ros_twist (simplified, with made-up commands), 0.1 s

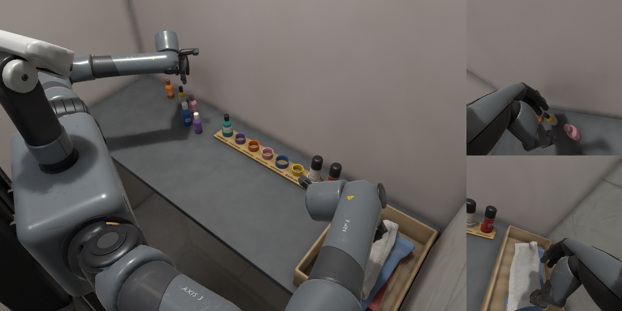R 567 -259 206, -1 -2 -100, 99 -11 -1, 58, tips 17 9 124, 27 84 125, 6 84 125, -16 84 121. L 479 584 187, 4 -2 -100, -41 -91 0, 40, tips 17 -18 123, 26 -75 124, 6 -75 125, -15 -75 121. Base. Camera 150 -534 933, 29 63 -72, 89 -46 -4

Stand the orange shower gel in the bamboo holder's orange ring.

right_twist: {linear: {x: 0.000, y: 0.000, z: 0.000}, angular: {x: 0.00, y: 0.00, z: 0.00}}
right_gripper: {position: 0.058}
right_thumb: {thumb_x: 0.000, thumb_y: 0.000, thumb_z: 0.000}
right_index: {index_x: 0.000, index_y: 0.000, index_z: 0.000}
right_middle: {middle_x: 0.000, middle_y: 0.000, middle_z: 0.000}
right_ring: {ring_x: 0.000, ring_y: 0.000, ring_z: 0.000}
left_twist: {linear: {x: -0.025, y: 0.136, z: -0.017}, angular: {x: 0.01, y: 0.04, z: 0.19}}
left_gripper: {position: 0.040}
left_thumb: {thumb_x: 0.000, thumb_y: 0.000, thumb_z: 0.000}
left_index: {index_x: 0.000, index_y: 0.000, index_z: 0.000}
left_middle: {middle_x: 0.000, middle_y: 0.000, middle_z: 0.000}
left_ring: {ring_x: 0.000, ring_y: 0.000, ring_z: 0.000}
cmd_vel: {linear: {x: 0.000, y: 0.000}, angular: {z: 0.00}}
